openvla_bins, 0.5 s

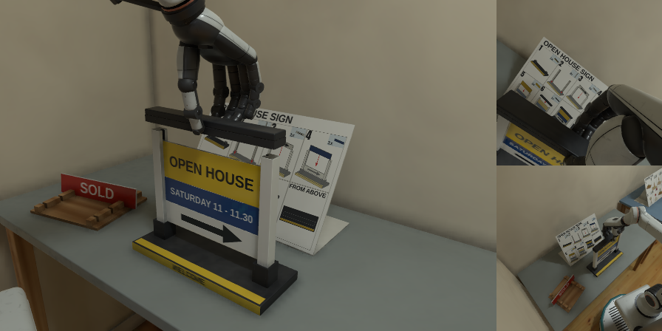R -70 -83 703, -3 94 34, 59 -25 77, 32, tips 22 37 177, 30 90 178, 6 91 177, -17 91 171, -39 105 155. Base. Camera 467, 2 -94 -34

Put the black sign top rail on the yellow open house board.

129 139 131 128 127 130 31 128 128 128 128 128 128 128 128 128 128 128 128 128 128 128 128 128 128
